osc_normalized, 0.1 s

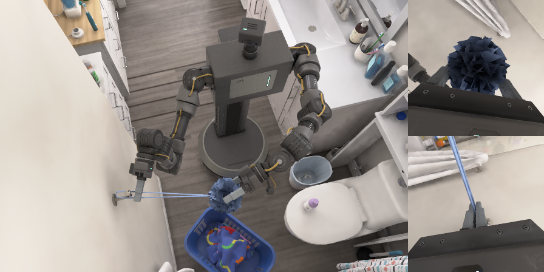R 575 -563 1478, 89 -41 -22, 23 -2 97, 3. L 631 -266 1472, 24 -93 -27, 55 -10 83, 94. Camera 854 -358 2559, -38 6 -92, 23 97 -4

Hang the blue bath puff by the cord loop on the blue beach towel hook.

[0.000, 0.000, 0.000, 0.000, 0.000, 0.000, 1.00, 0.000, 0.000, 0.000, 0.000, 0.000, 0.000, -1.00]
